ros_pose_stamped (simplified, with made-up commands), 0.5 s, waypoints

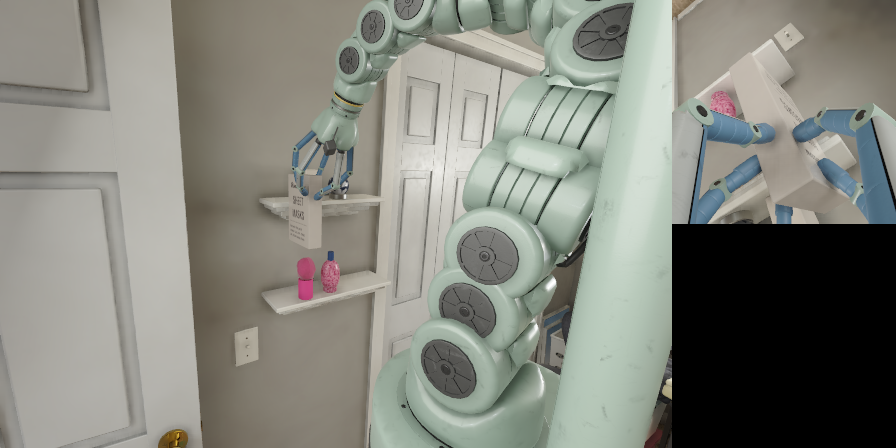R 328 -324 336, 42 -42 -80, 57 -56 59, 49, tips 0 -23 190, 21 -7 190, 21 29 191, -20 28 191, -21 -7 190. Camera 123 352 401, 21 -96 -20, -98 -22 3
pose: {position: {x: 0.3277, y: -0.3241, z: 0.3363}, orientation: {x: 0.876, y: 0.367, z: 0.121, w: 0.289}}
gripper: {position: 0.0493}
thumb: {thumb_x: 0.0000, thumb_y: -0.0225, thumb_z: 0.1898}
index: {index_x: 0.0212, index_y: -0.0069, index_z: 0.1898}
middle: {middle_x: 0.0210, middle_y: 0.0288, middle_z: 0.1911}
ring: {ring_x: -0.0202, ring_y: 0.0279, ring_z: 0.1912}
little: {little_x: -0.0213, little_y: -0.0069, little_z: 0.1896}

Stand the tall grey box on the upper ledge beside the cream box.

pose: {position: {x: 0.3134, y: -0.3448, z: 0.4493}, orientation: {x: 0.879, y: 0.367, z: 0.117, w: 0.282}}
gripper: {position: 0.0348}
thumb: {thumb_x: 0.0000, thumb_y: -0.0135, thumb_z: 0.1870}
index: {index_x: 0.0102, index_y: 0.0001, index_z: 0.1857}
middle: {middle_x: 0.0069, middle_y: 0.0118, middle_z: 0.1851}
ring: {ring_x: -0.0052, ring_y: 0.0108, ring_z: 0.1841}
little: {little_x: -0.0123, little_y: -0.0009, little_z: 0.1855}
